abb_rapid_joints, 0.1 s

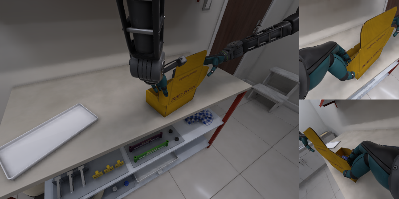R joints -41 24 -35 106 90 -20 -39, 101 45 1012, -28 80 -53, 94 33 1, 22, tips 15 28 125, 21 65 125, 4 65 125, -12 65 122. L joints 33 96 -114 114 30 23 38, 126 356 1039, -22 -37 -90, -86 50 1, 24, tips 15 -26 124, 21 -65 125, 4 -65 126, -13 -66 121. Torso joints 674. Base. Camera -122 704 1359, 51 -55 -66, -70 -71 5
T_ROB_R: MoveAbsJ [-41.1,24.1,-35.5,106.2,89.5,-19.9,-39.4], vmax, fine, tool0;
T_ROB_R: g_MoveTo 22.2;
T_ROB_R: Set_thumb [15.5,27.8,124.6];
T_ROB_R: Set_index [20.9,64.8,125.4];
T_ROB_R: Set_middle [4.1,65.3,125.3];
T_ROB_R: Set_ring [-12.4,65.5,121.8];
T_ROB_L: MoveAbsJ [33.5,96.4,-114.0,114.2,29.6,22.6,37.7], vmax, fine, tool0;
T_ROB_L: g_MoveTo 24.5;
T_ROB_L: Set_thumb [14.9,-25.5,124.2];
T_ROB_L: Set_index [21.0,-65.0,125.4];
T_ROB_L: Set_middle [4.2,-65.0,125.6];
T_ROB_L: Set_ring [-12.7,-65.5,121.4];
Set_torso [674.1];
Set_base [0.0,0.0,0.0];

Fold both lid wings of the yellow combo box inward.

T_ROB_R: MoveAbsJ [-41.0,23.9,-35.6,106.0,89.2,-19.7,-39.3], vmax, fine, tool0;
T_ROB_R: g_MoveTo 13.2;
T_ROB_R: Set_thumb [15.5,32.8,124.6];
T_ROB_R: Set_index [20.9,59.8,125.4];
T_ROB_R: Set_middle [4.1,60.3,125.3];
T_ROB_R: Set_ring [-12.4,60.5,121.8];
T_ROB_L: MoveAbsJ [33.6,96.1,-114.3,114.1,30.4,22.5,36.9], vmax, fine, tool0;
T_ROB_L: g_MoveTo 16.0;
T_ROB_L: Set_thumb [15.4,-28.7,124.2];
T_ROB_L: Set_index [21.0,-60.0,125.4];
T_ROB_L: Set_middle [4.2,-59.0,125.6];
T_ROB_L: Set_ring [-12.7,-60.5,121.4];
Set_base [0.0,0.2,0.0];
